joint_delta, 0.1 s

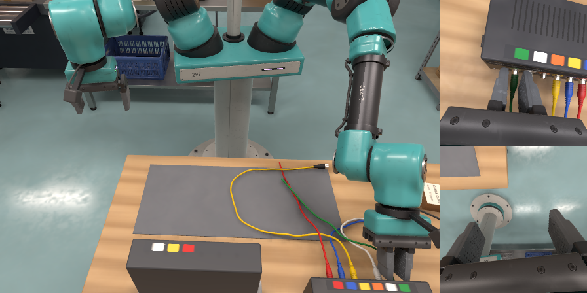R joints 6 22 112 -28 47 13, 544 -394 978, 0 0 -100, 0 -100 0, 94. L joints -6 69 59 -53 16 36, 949 140 862, 67 -11 -73, -16 -99 0, 18. Camera 1145 -199 1425, -69 8 -72, 12 99 0

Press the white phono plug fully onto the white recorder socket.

L499499502501499499506
